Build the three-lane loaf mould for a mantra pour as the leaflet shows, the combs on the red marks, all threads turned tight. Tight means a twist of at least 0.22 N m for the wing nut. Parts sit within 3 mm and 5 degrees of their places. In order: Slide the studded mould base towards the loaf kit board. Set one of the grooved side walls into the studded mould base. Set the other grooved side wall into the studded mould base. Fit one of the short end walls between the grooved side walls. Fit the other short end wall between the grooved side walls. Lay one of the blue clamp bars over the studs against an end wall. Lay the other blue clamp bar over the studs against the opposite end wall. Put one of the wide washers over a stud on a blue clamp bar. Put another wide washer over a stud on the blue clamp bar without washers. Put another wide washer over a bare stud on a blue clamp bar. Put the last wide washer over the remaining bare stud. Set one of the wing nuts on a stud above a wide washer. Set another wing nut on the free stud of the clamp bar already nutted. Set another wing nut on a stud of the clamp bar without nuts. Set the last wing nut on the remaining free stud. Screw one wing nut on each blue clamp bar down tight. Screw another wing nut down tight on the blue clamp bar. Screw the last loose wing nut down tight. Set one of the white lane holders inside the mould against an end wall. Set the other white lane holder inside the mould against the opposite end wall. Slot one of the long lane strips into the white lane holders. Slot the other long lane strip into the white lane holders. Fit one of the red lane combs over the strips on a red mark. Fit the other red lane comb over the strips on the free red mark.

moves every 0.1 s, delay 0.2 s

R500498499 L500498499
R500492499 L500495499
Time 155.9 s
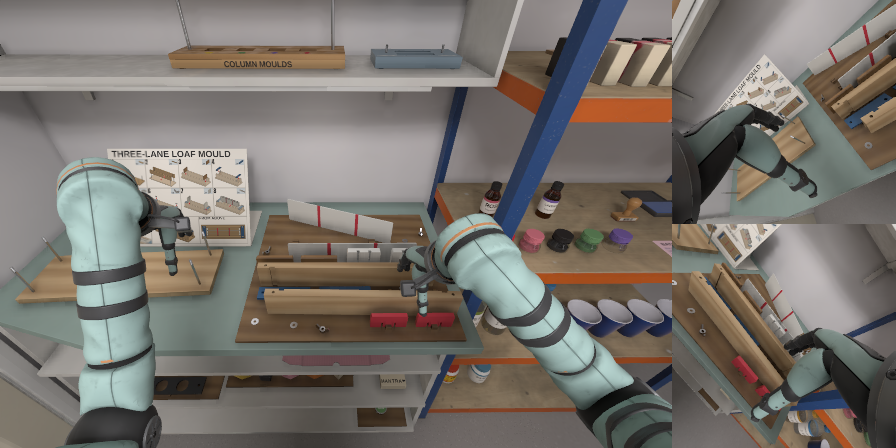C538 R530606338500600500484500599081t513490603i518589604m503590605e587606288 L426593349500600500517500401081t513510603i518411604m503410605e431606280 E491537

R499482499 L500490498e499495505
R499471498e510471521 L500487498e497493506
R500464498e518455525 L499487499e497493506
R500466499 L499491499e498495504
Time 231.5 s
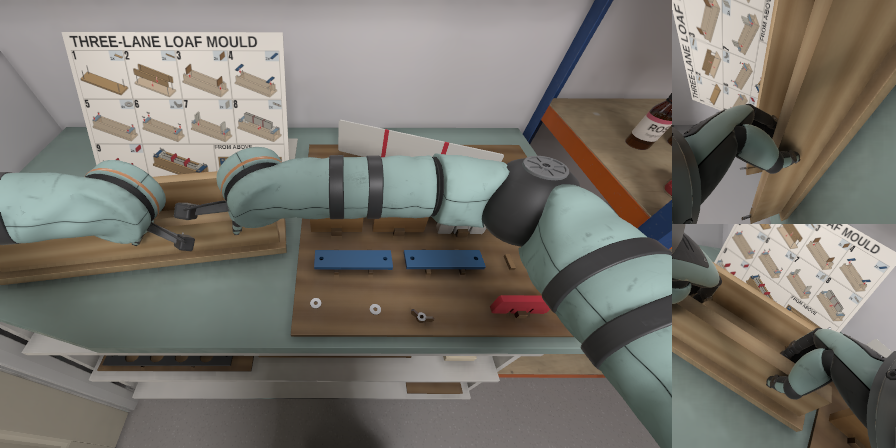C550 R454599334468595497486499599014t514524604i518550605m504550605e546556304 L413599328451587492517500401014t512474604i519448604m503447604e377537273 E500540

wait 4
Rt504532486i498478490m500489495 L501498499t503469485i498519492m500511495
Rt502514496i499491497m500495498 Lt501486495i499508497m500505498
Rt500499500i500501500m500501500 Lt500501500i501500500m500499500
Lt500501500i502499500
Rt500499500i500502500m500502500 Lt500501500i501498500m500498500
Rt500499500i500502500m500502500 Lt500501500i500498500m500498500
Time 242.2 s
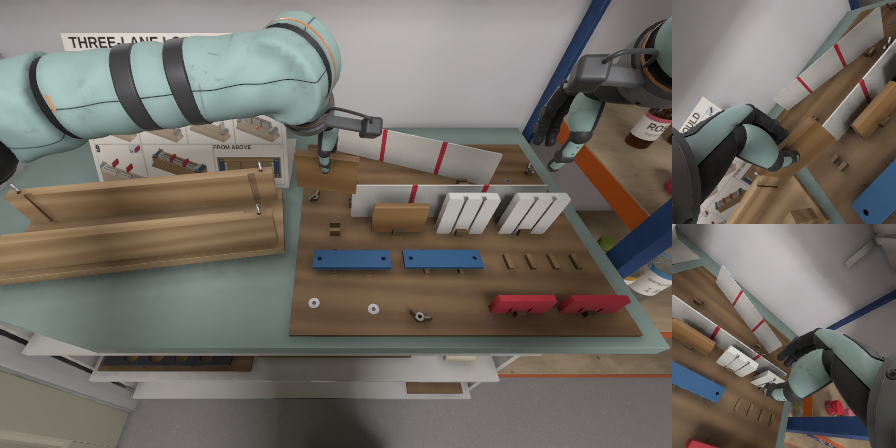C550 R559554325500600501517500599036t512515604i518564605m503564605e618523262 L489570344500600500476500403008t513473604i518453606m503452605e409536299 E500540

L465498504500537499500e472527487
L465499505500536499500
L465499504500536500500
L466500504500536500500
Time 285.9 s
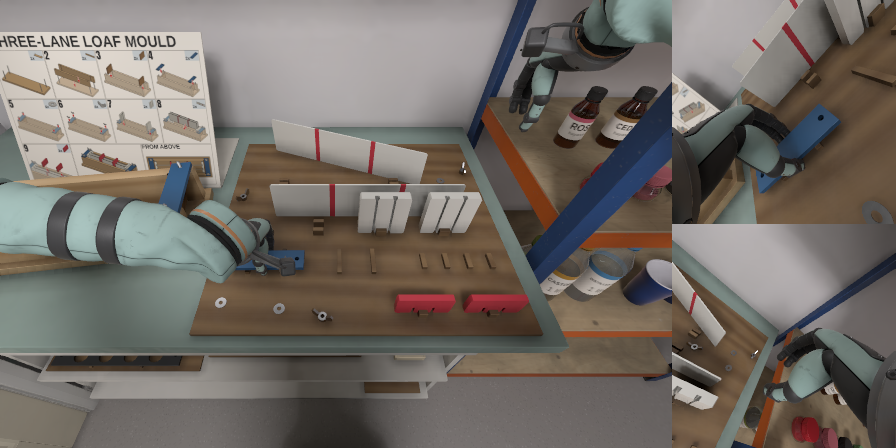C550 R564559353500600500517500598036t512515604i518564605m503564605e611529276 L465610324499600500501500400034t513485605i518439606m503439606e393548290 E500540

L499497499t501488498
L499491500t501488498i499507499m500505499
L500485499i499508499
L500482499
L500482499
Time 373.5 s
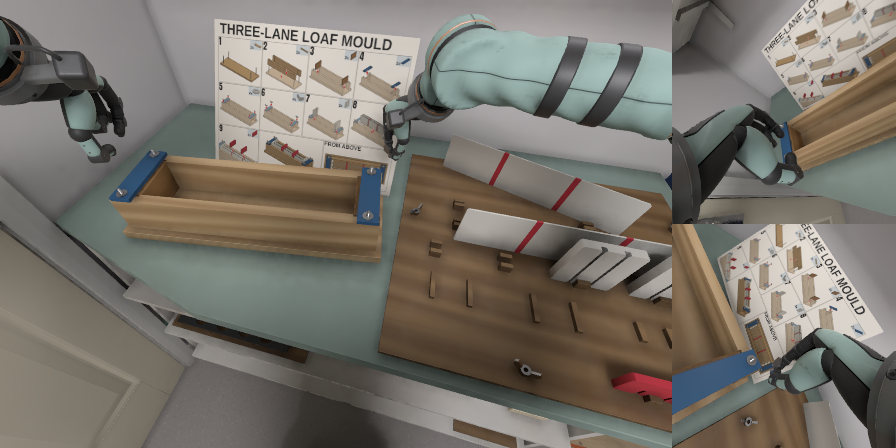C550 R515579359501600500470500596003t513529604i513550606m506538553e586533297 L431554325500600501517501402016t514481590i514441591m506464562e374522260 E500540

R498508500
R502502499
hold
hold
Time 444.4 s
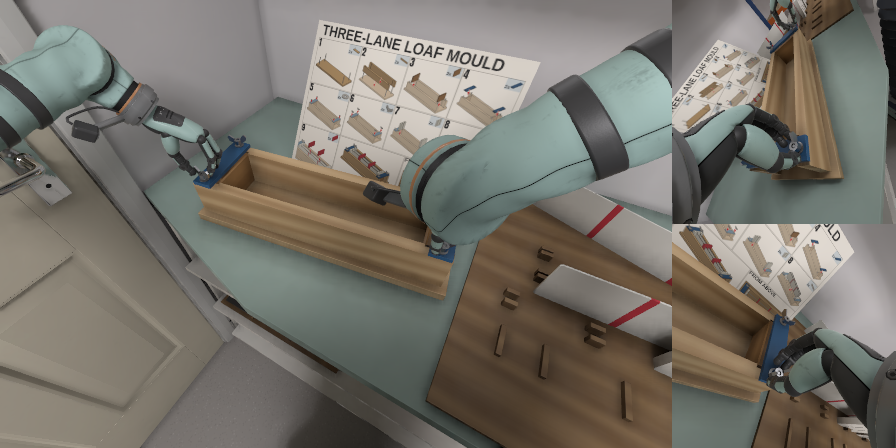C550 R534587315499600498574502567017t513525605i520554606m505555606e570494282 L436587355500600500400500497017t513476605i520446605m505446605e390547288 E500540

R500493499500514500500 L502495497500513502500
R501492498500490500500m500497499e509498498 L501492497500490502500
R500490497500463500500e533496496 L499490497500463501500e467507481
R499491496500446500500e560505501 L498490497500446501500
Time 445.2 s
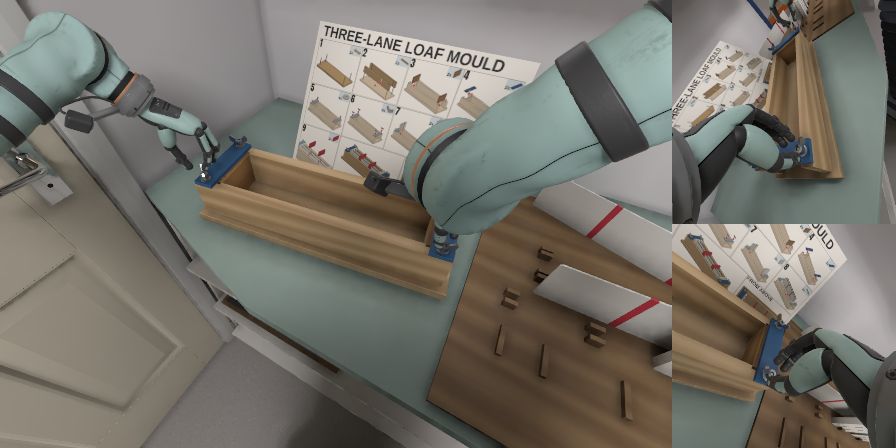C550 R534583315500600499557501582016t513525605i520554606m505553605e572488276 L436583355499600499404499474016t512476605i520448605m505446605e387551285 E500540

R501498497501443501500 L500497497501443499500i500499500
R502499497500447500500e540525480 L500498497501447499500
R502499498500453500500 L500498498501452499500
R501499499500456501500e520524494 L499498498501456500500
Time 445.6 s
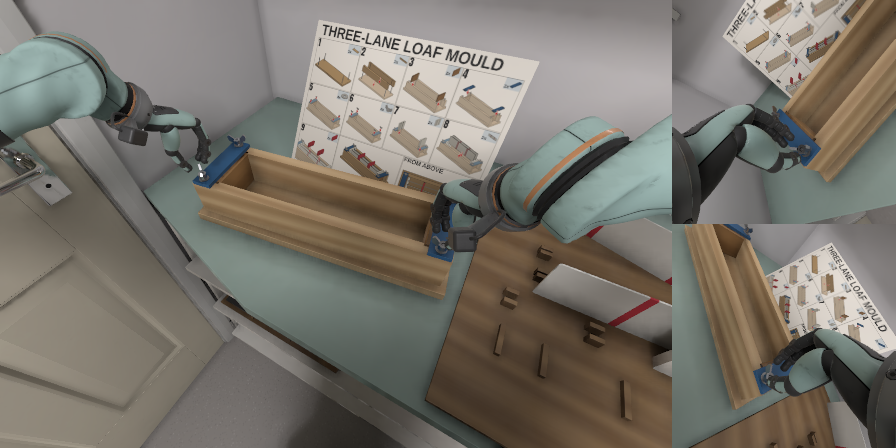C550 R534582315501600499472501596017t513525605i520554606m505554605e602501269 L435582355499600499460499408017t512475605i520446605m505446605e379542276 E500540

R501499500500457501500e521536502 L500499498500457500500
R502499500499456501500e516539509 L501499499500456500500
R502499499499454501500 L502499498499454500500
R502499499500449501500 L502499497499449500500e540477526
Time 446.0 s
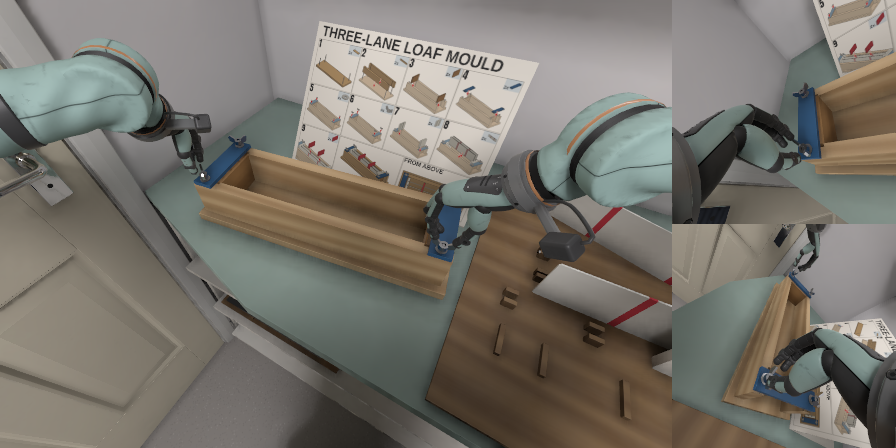C550 R535582315502600500413502549017t513525605i520554606m505554605e614516266 L435582354500600500536500407017t512475605i520446605m505446605e387536284 E500540

R501499499500446501500 L501498497500446501500
R500500499499453501500 L501499498500453501500
R499502499500463501500 L502502498499463501500e541477514
R499507498500477500500e490505513 L500506498499476500500e532479508
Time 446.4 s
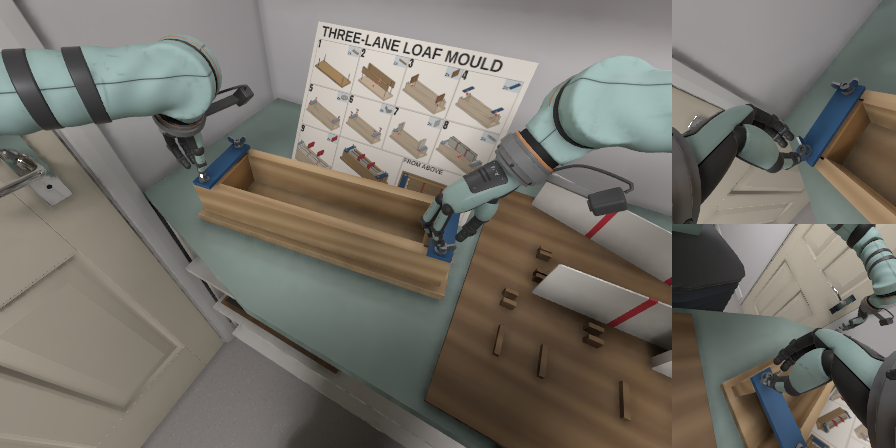C550 R535582314501600500403501475017t513525605i520554606m505554605e609525277 L435582354500600501590500457017t512475605i520446605m505446605e403526293 E500540

R500512498500491499500e493507510 L499510498e515494505
R499510498 L500509498500498500500
R499503499 L500502499
hold
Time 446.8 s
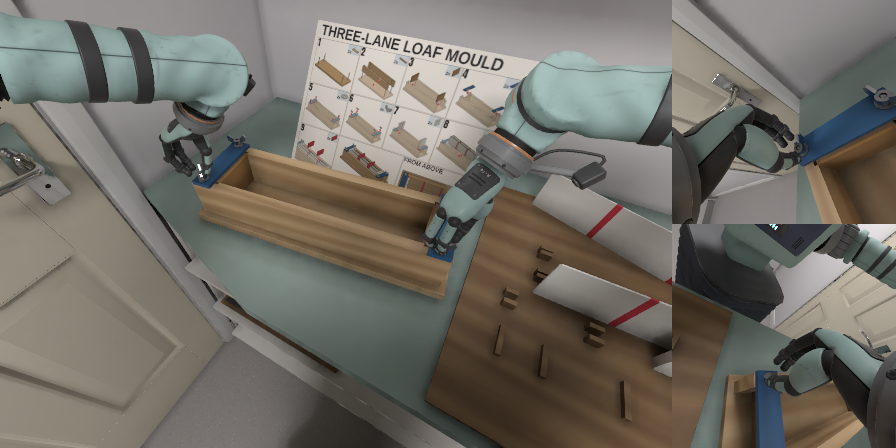C550 R535586314500600500414500449017t513525605i520554606m505554605e606527281 L435586353500600500599500484017t512475605i520446605m505446605e411521295 E500540

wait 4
L499499499
hold
hold
R499498498500525500500 L499499499500525500500
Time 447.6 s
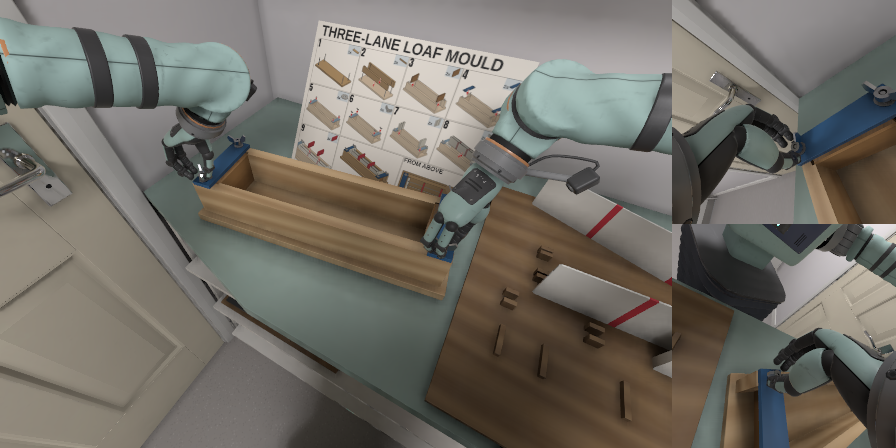C550 R535587314500600500414500449017t513525605i520554606m505554605e606527281 L435587353500600500599500484017t512475605i520446605m505446605e411521295 E500540

R498498498500550500500 L498499500500550499500
R497498497501557500500e517484471 L498497499501557499500
R497498498501556500500 L498497499501556500500
R498498499501550501500m500499500e499473484 L498498500501551500500
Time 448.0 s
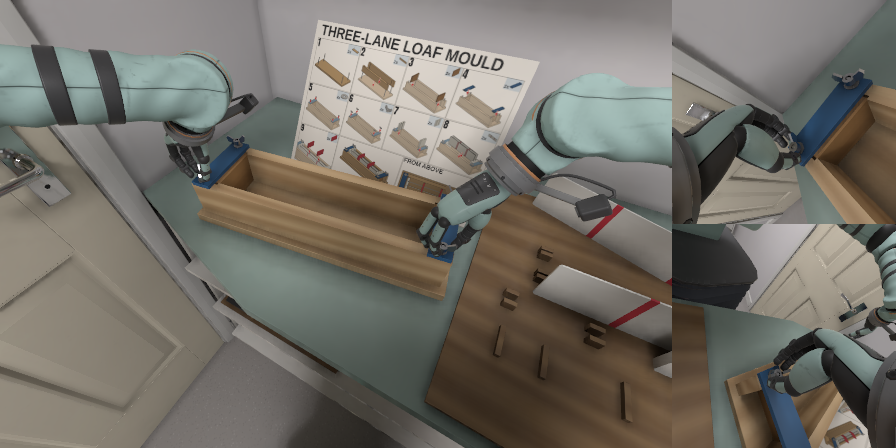C550 R535587314501600500400501495017t512524605i520554606m505555605e611526274 L435587354500600499581499441017t513476605i520445605m505446605e402524292 E500540

R498498499501544501500 L499499501501545499500i500502500
R498498498500541501500 L499499501500542499500
R498498499500543500500t502500500 L499498500500543500500
R499498500501545500500t503500500 L500498500500545499500
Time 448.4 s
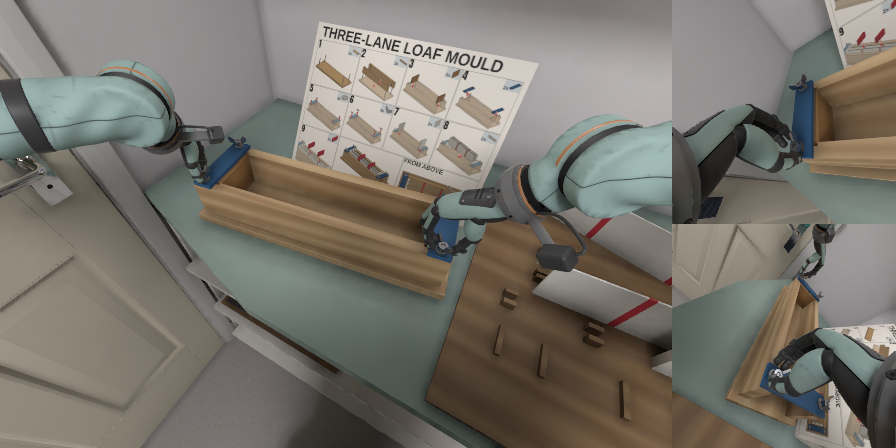C550 R535587314501600499427501568018t511524605i520554606m506555605e612514267 L435587355500600499512499401018t513476605i520445606m505446605e384533280 E500540

R499498501501548500500m500498500 L500499500500548499500
R499498501501552500500t503501499e459478528 L500499500500552499500i500503499
R499498501501555500500 L501498501500555499500
R500498501501558499500 L502498501501557499500t499499499
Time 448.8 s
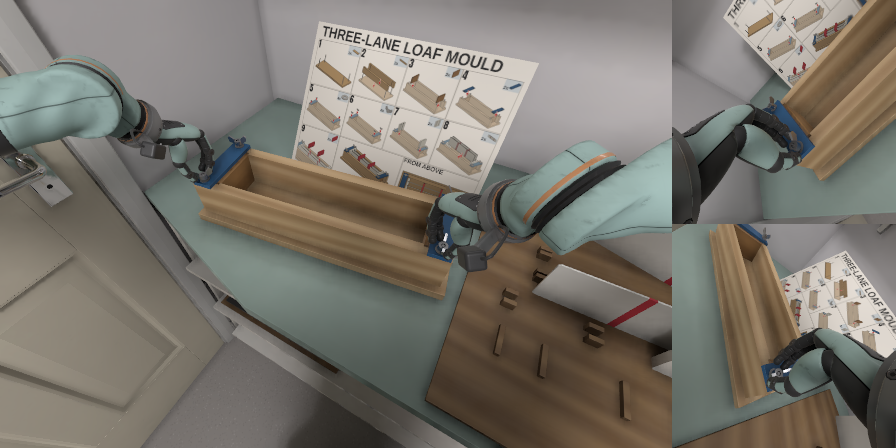C550 R534587315500600499491501600018t513524605i520554606m506555606e601508276 L435587355499600499443498418018t513476605i520444606m505446605e379538277 E500540

R501498501501559499500m499497499 L502498500501559499500
R501499499500559498500e423468508 L502498499500560499500
R502499498499555498500e410462491 L504497498500556499500i500503499e548514537
R502497499500548499500t499501501e418471483 L503497497501547500500e549514532
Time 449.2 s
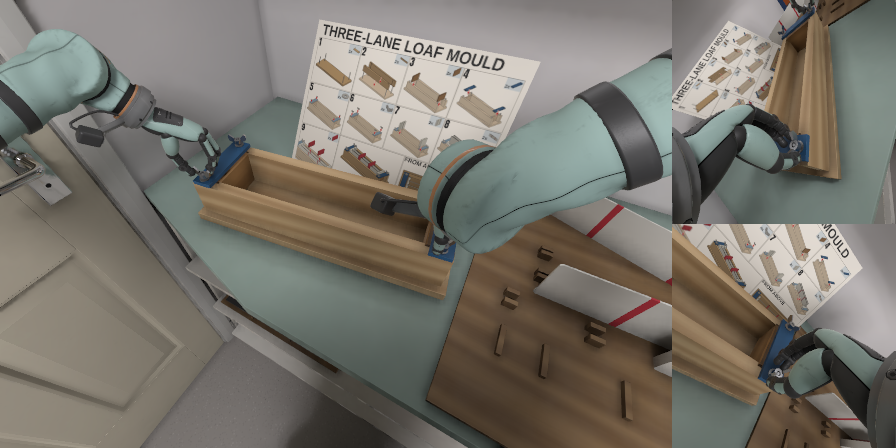C550 R534587315500600499571501571017t514524604i520554606m505554606e572494283 L435587356500600499400500493017t513475604i520445605m505446605e390547287 E500540

R501495499502535500500t498500501e445487487 L502498496501533501500
R501493498501517500500m500498499e475496493 L501495497500517502500t499499500
R501492497500496500500e499497496 L501492497500496502500e503505501
R500491498500468500500m500497498e522494495 L500491497500468501500t500500501i500503500e473514486
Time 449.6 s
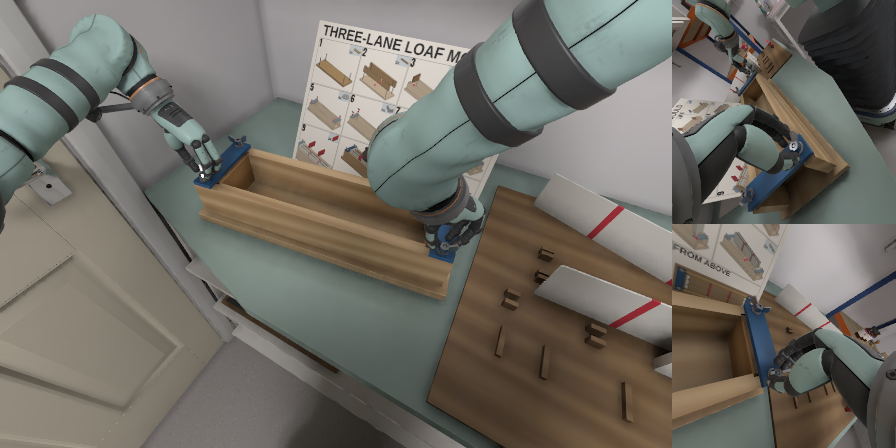C550 R535586315500600500596500526017t513525605i520554606m505555606e548486276 L436586355501600500410501543017t512475604i520446605m505446605e405550296 E500540

R499491497500449500500e554502500 L498490497500448500500
R498491496500442500500m500501500e582519507 L498490498500441500500i500499500
R500493498500441500500e589529503 L500492499500441500500t501500500i500498500
R503495499501442501500 L501495500500441500500
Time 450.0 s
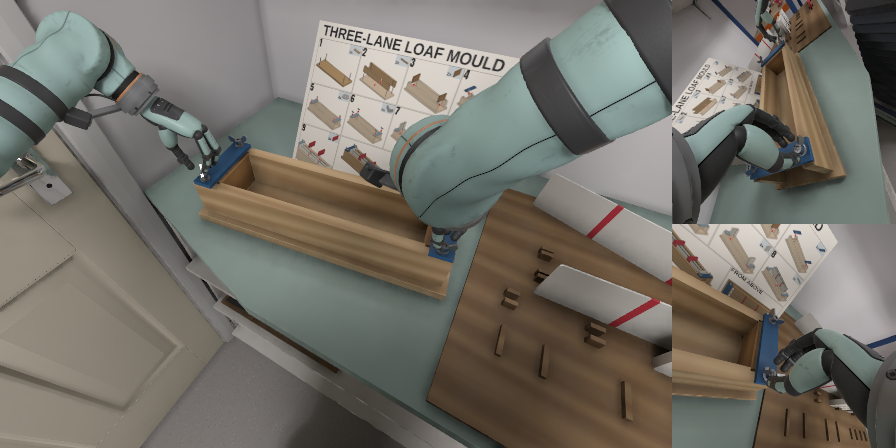C550 R534583315501600499560501580016t513525605i520554606m505552604e570487276 L436583355499600499402499478016t512475605i520448605m505446605e389553286 E500540

R502497498500443501500 L500497499501441500500
R501498497500443501500 L500497497501443499500
R502499497500445501500 L500498496501446499500
R502499498500451500500 L500498497501451499500
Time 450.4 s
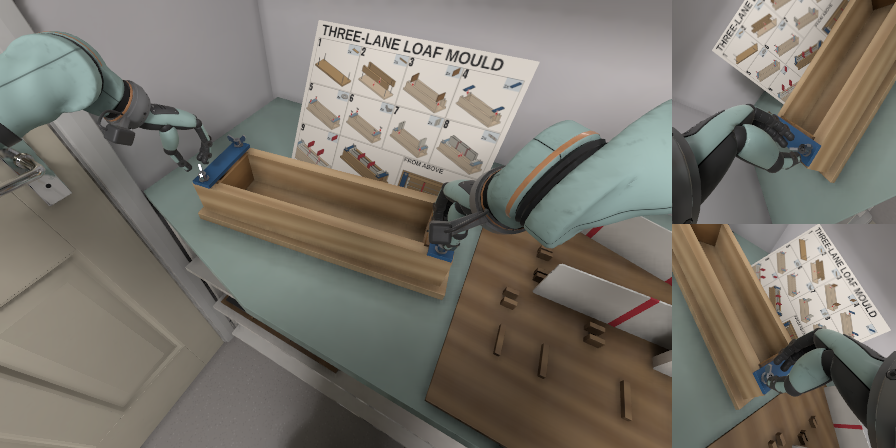C550 R534582314501600499487501599017t513525605i520554606m505554605e594498272 L434582355499600499446498416016t513475605i520446605m505446605e379548278 E500540

R501499499500456501500 L500498498501456500500
R501499501500457501500e517526499 L500499499500457500500
R501499501500457501500e517539508 L501499499500456500500
R502499499500455501500 L501498498500454500500
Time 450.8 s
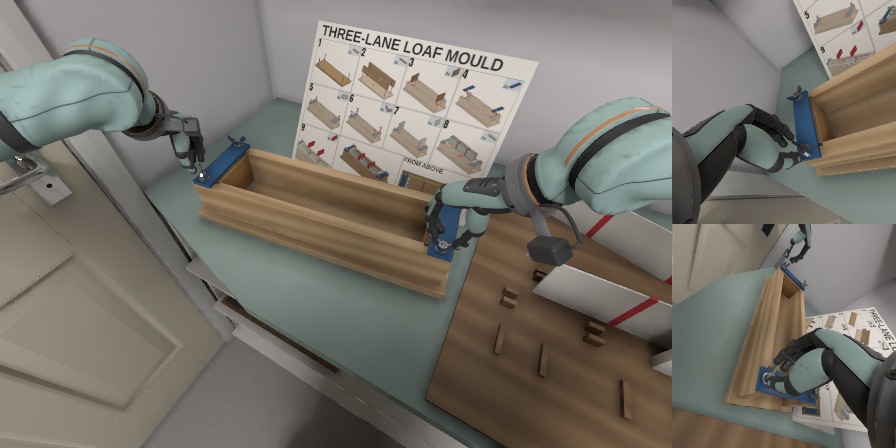C550 R534582314501600500424501565017t513525605i520554606m505554605e609508265 L435582354500600500516500401016t513475605i520446605m505446605e381541280 E500540

R502499498500450501500 L502498497499450500500
R501499498500445500500 L502499497499446500500
R500500499499451501500 L501500498500451501500
R499501499499461501500 L502502498499461501500e543469515
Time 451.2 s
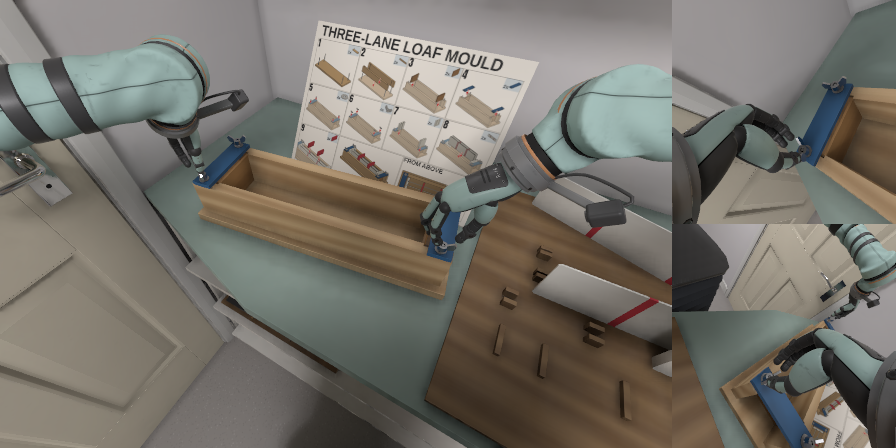C550 R535582314501600501401501487017t513525605i520554606m505554605e612523273 L435582354501600500584499446016t513475605i520446605m505446605e397532292 E500540

R499505499500474500500 L501505498499474500500e537466508
R500511498501488499500 L499508498501488500500e520485504
R500511497 L499509498
R499506498
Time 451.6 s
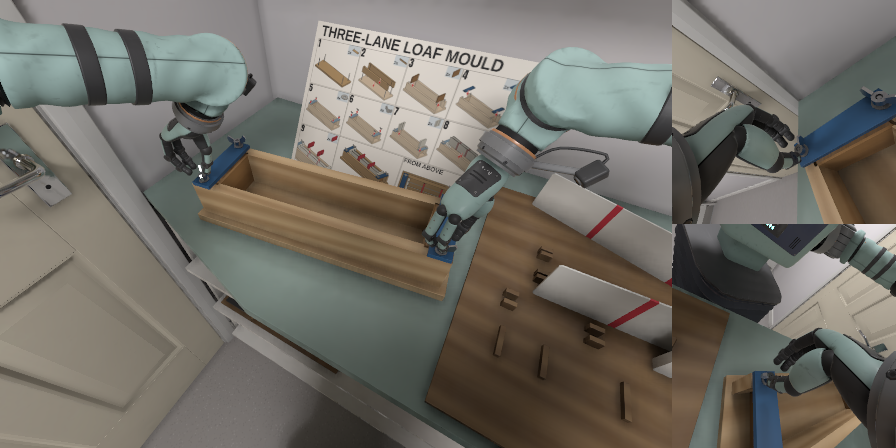C550 R535586314500600500414500448017t513525605i520554606m505554605e606528280 L435586354500600501599500484016t513475605i520446605m505446605e411521295 E500540

R499500500500501500500
L500499499
hold
R500498499500513500500 L499499498500513500500
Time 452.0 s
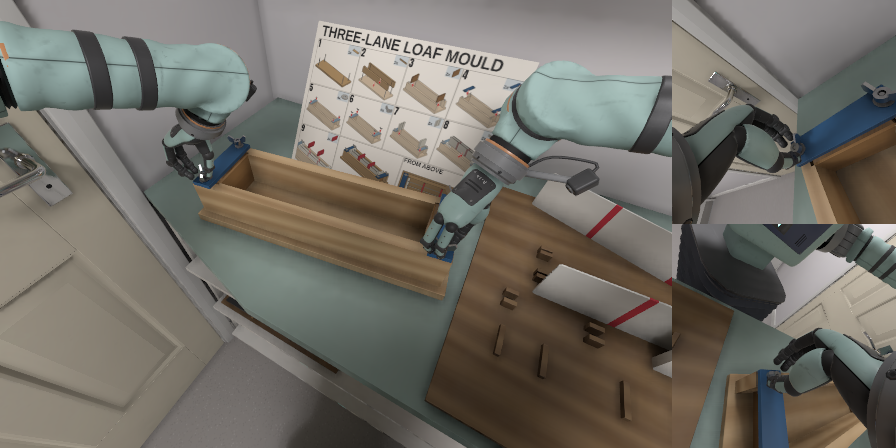C550 R535587314500600500414500449017t513525605i520554606m505554605e607528281 L435587354500600500599500484016t513475605i520446605m505446605e411522295 E500540

R499498499500537500500 L498499498499537500500
R498498497500553499500e518486472 L498498498499553500500
R497498497500557499500 L498497498500556500500
R497498499500553500500m500499500e503475481 L498498499501553500500t499500500
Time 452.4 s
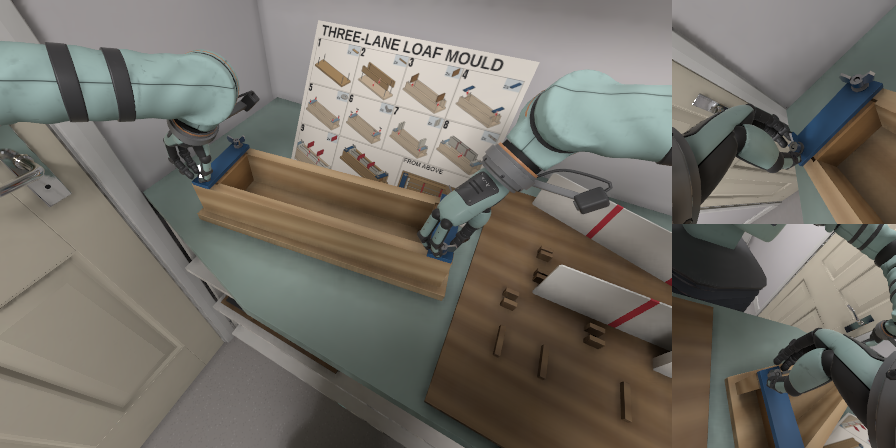C550 R535587314501600500400501494018t512524605i520554606m505555605e612525273 L435587353500600499580500440017t513475605i520445605m505446605e399526290 E500540

R498498499501547501500 L498499501501547499500
R498498499501542501500t502501499 L499499501500542499500
R498498499500542501500t503501499m500499500 L500498500500542499500t498500500
R499498500500544500500 L500499500500544499500i500502500
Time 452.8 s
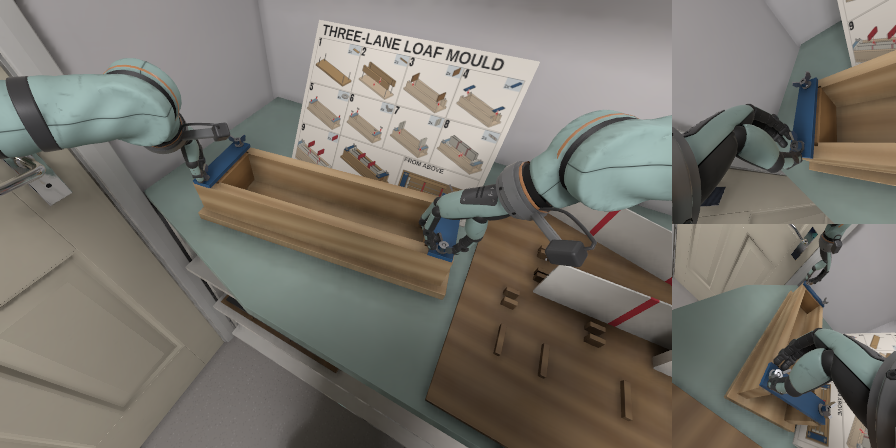C550 R535587314501600499417501556018t511524605i520554606m505555605e613517267 L435587354499600500527500404018t514476605i520445605m505446605e387532283 E500540

R499498500501546500500 L500499500500545499500
R499498500501550500500t503501500m500498500 L500498500500549499500
R499498501501554500500e452474531 L501499500500554500500
R499498501501557499500 L501499500501557500500i499503500
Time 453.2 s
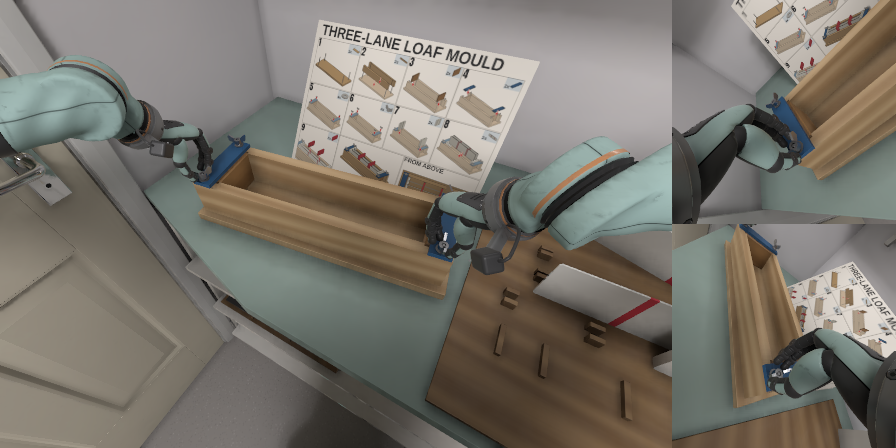C550 R534587315499600499481501598018t512524604i520554606m506555606e605511274 L435587355500600499452499412018t512476605i520445606m505446605e379538276 E500540

R500498501501559498500 L501499500501558499500t500499500
R501498500500559498500e426469514 L502499499500559499500i500503499
R502499498499558498500m499497499e410460496 L504498498500559500500i500504499
R502498499500552498500t501501500e408463483 L504497497501552500500e547514535
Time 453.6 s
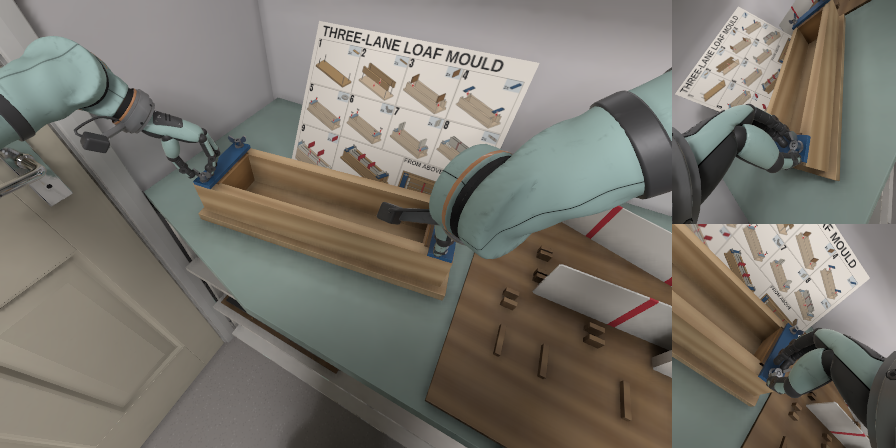C550 R534587315499600499563501578018t514524604i520554606m506555606e577497283 L435587355500600500402500481018t512476605i519445606m505446605e387547285 E500540

R502496499502542499500t499500500e428480483 L502497496501541500500t500500499i500503499e546514528
R501494498502526500500e461493491 L501496497500525501500t500499499e533506518
R501492498501508500500m500497498 L501494497500508502500e515499508
R501491498500482499500e515497498 L500491497500482502500e487507492
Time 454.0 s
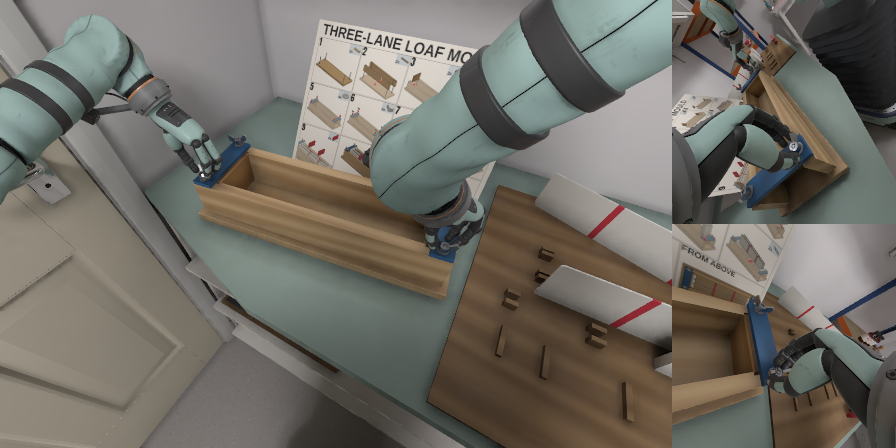C550 R535587315500600500596500527017t514525604i520554606m505555606e548486276 L436587355502600500409502541017t513475604i520446605m505446605e404551296 E500540

R499490497500457499500e542498499 L498490497500456501500
R498491496500444500500e569509504 L498490497500443500500i500501499
R499492497500441500500m500501501e585524505 L499491498500441500500i500498500
R502494499500442501500m500502501e587535499 L500493500501441500500
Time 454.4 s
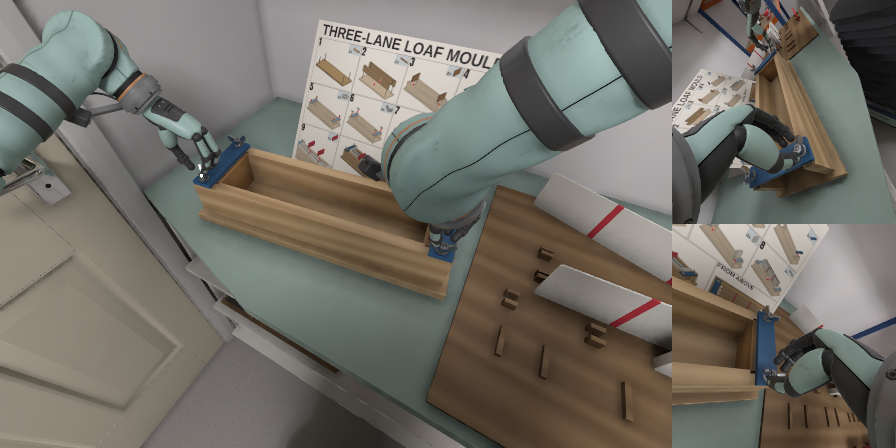C550 R534583315500600500569500573016t513525604i520554606m505552604e565486276 L436584355500600500401500489015t513475604i520449605m505446605e391554288 E500540

R503497499500442501500 L501496499501441500500e476488476
R502498498500442501500t499500500 L501497498501442499500i500499501
R502499497500444500500 L500498497501444499500
R502499498500448500500 L499497497501448499500
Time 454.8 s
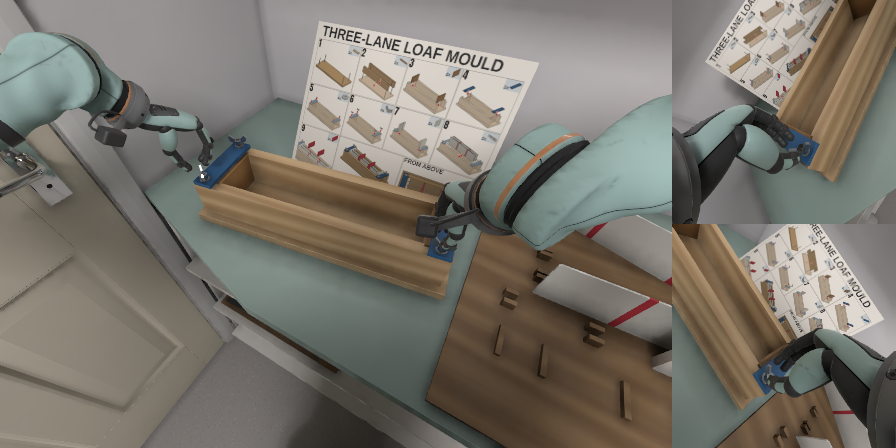C550 R534582314500600499487501599017t513525604i520554606m505554605e599501271 L435582355499600500446499416016t513475604i520446605m505446605e379548277 E500540

R501499499500453501500 L500498497501452499500
R501499500500456501500e518522495 L500499498500455500500
R501498500500456501500e516533504 L501499499500456500500
R502499500500455501500e511536511 L502499498500455500500
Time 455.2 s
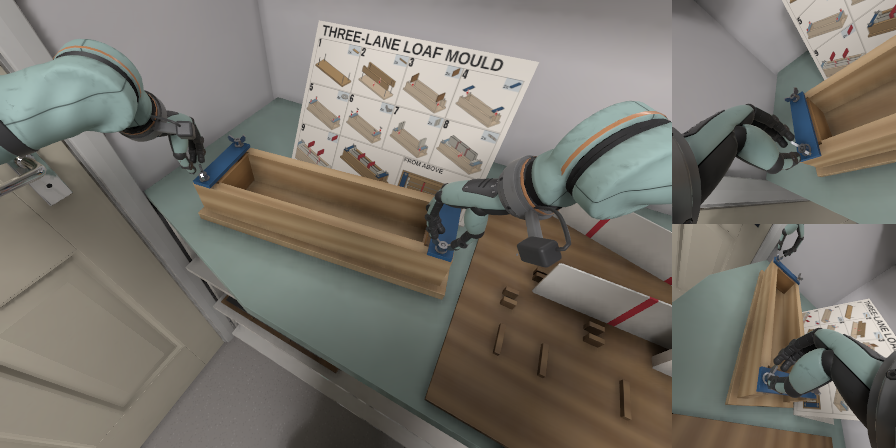C550 R534582314501600500423501564017t513525604i520554606m505554605e611511265 L434582354500600500518500402016t513475604i520446606m505446605e383542281 E500540

R502499499499452501500 L502499497499452500500
R501499499499447501500 L501498498499447500500e542472526
R500499499500447501500 L501499498499448501500
R499501499500456501500 L502500497499456501500e545470518
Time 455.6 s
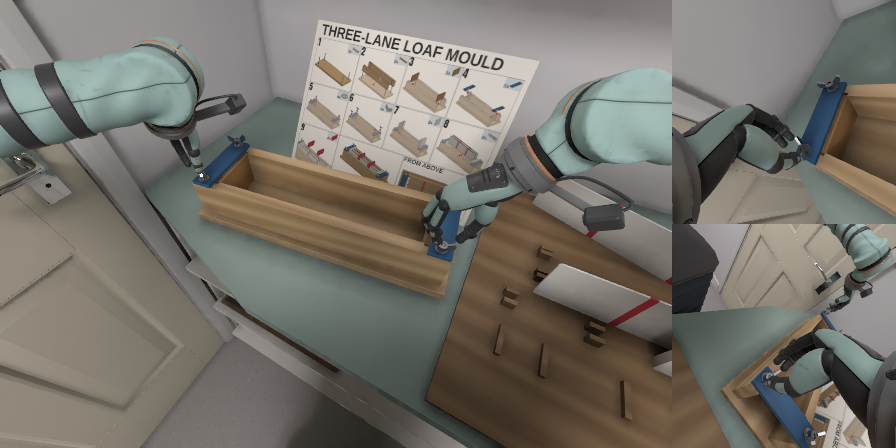C550 R535582314501600500400501507017t513525604i520554606m505554605e614521269 L435582354501600500572499431016t513475604i520446606m505446605e391537288 E500540

R499504499500468500500e489507515 L502504497500468500500e542464510
R500509498500484500500e490508514 L500508498501483500500e529476505
R500512498 L499509498e513497505
R499508498 L499506498499499500500
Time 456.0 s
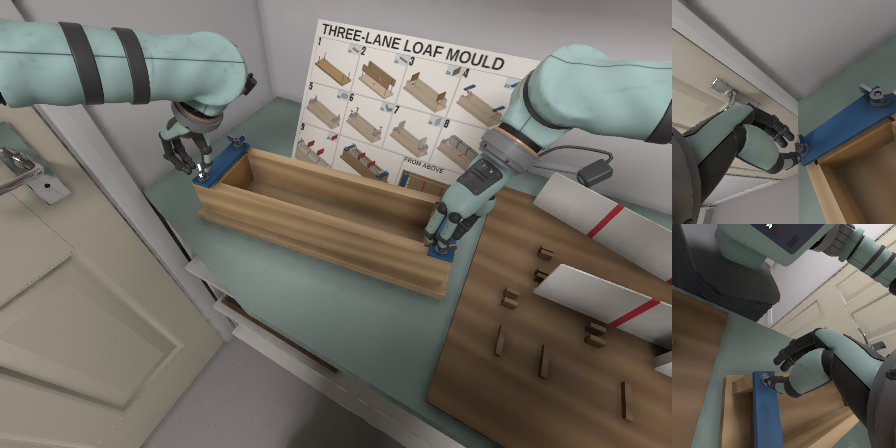C550 R535584314499600500413500450017t513525604i520554606m505554605e607527279 L436584353500600500598500482016t513475604i520446606m505446605e409522294 E500540

R499501499500500499500
hold
hold
R499499499501525500500 L499499500501525500500
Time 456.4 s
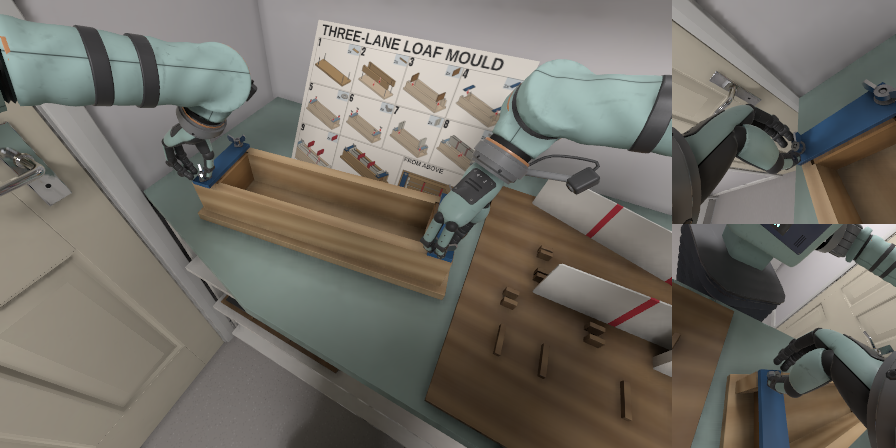C550 R535587314500600500414500449017t513525604i520554606m505554605e607529281 L435587353500600499599500484016t513475604i520446606m505446605e412521295 E500540

R499499499501550500500 L498499501501550499500
R498498497501556500500e517483471 L498498499501556499500
R497497498501555500500 L498498499501554499500
R498498499500550500500e500476485 L498499500500550500500t499500501
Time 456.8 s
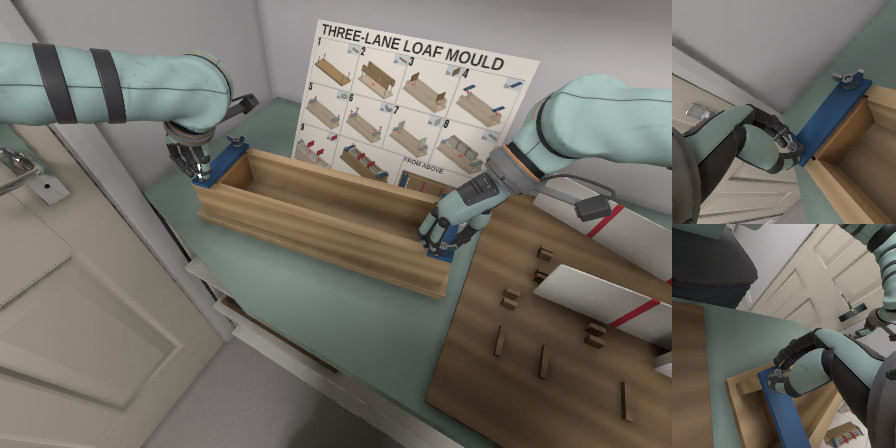C550 R535587314501600500400501504018t511524604i520554606m505555605e613525272 L435587354500600500574500433017t513475604i520445606m505446605e397526289 E500540

R498499499500545501500t502500501 L499499501500546500500
R498498499500543501500m500498500 L499499501500544499500
R498498499501544501500t503501501 L499499500500544499500i501502499
R498498500501547500500t503501500 L500499500501546499500
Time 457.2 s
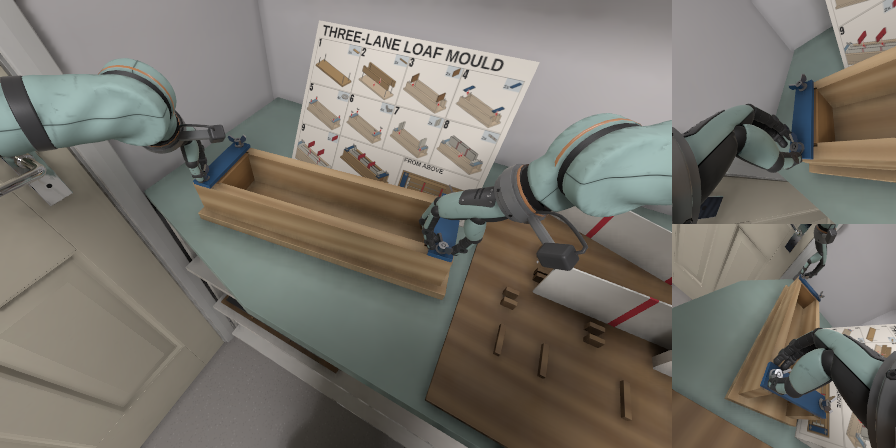C550 R535587314501600499427502568019t511524605i520554606m505555605e612516267 L435587355500600499512499401018t514476605i520445606m505446605e384532280 E500540

R499498501501549500500e472484524 L500499500500549499500t498500499
R499498501501552500500t503501499m500497499 L500499500500551499500t498500499
R499498501501554500500 L500498501500554499500
R500498501501557499500 L501498501500557500500i499502499
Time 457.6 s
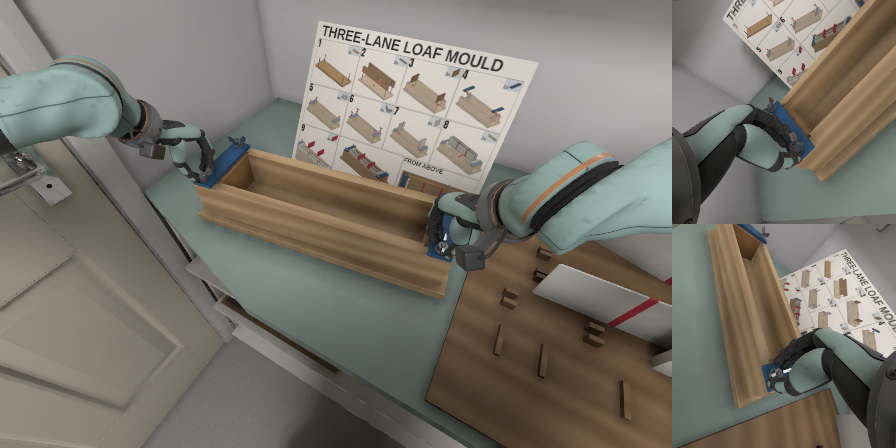C550 R534588315500600499492501600018t513524605i520554606m506555606e602510276 L435587355500600499442499418018t513476605i521445605m505446605e379538277 E500540

R501498500500559499500e428466518 L502498500501559499500
R501499499500559498500e418460505 L502498499500559499500
R501498499500556498500t501502500m499497499e407458488 L503498498500556500500e549519536
R502497499501548499500t500501500e416469482 L503498498501548500500i500499500e551518533
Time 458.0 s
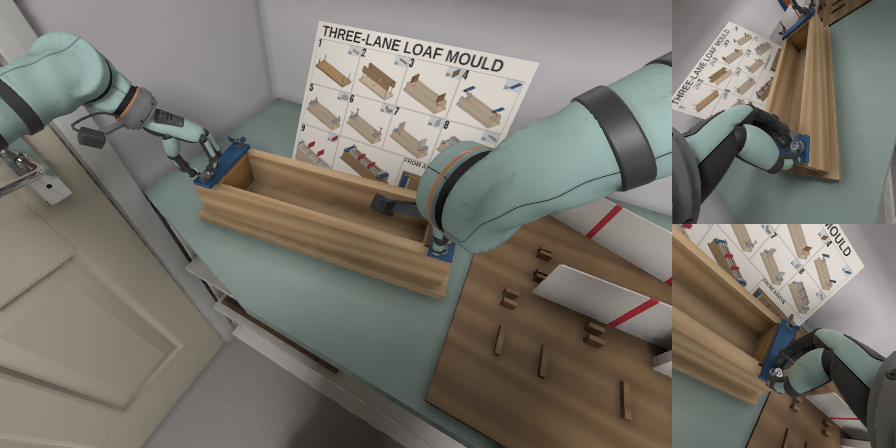C550 R534588315500600498571501570017t514524604i520554606m506555606e572495283 L435587356501600499400500492018t513476604i520446605m505446605e390546288 E500540

R502495499502535499500t499500500e444486486 L502498497501534501500t500495499i500501500m500502499
R501493499501517500500t498499500m499497498e475496493 L502495497500517502500t501491498i500503500m500504499e526502513
R501492498500495500500e503498498 L502492497500496502500e503504501
R501490497500468500500e527496497 L500491497499468502500t500496499m500502499
